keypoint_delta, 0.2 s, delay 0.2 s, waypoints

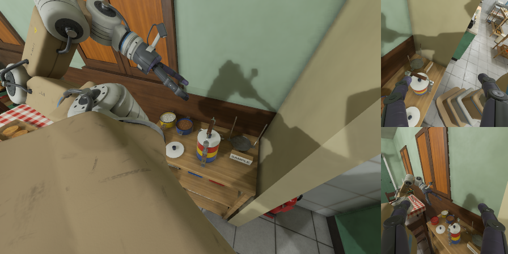R 220 6 68, -46 10 88, 89 12 45, 126, tips 0 -74 146, 0 74 147. L -18 204 349, 78 61 -15, 2 -26 -96, 126, tips 0 73 146, 0 -73 147. Base. Head 60 47. Camera 1488, 0 73 68, 100 0 0

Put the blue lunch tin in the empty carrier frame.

R499500499501499500501500500 L498563556560481583427541519t500500500i500500500 B500500500 E499499
